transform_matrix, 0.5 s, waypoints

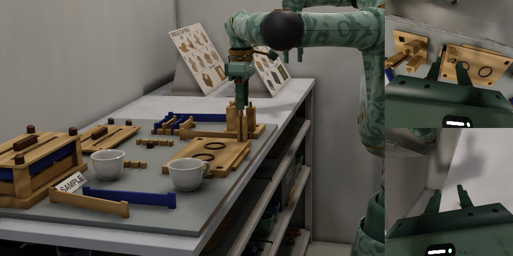R 400 -346 179, 0 0 -100, 87 50 0, 40. L 459 208 141, 1 -1 -100, 2 100 -1, 36. Base. Camera 97 1752 500, 30 -92 -26, -95 -30 -5
right matrix: -0.498 0.867 -0.003 0.400 0.867 0.498 -0.002 -0.346 -0.001 -0.004 -1.000 0.179; gripper: 0.040
left matrix: -1.000 0.021 0.007 0.459 0.021 1.000 -0.006 0.208 -0.008 -0.006 -1.000 0.141; gripper: 0.036
base: 0.000 0.000 0.000

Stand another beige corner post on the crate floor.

right matrix: -0.499 0.867 -0.003 0.400 0.867 0.499 -0.002 -0.346 0.000 -0.004 -1.000 0.179
left matrix: -1.000 0.030 -0.002 0.461 0.030 1.000 -0.001 0.104 0.002 -0.001 -1.000 0.153; gripper: 0.040
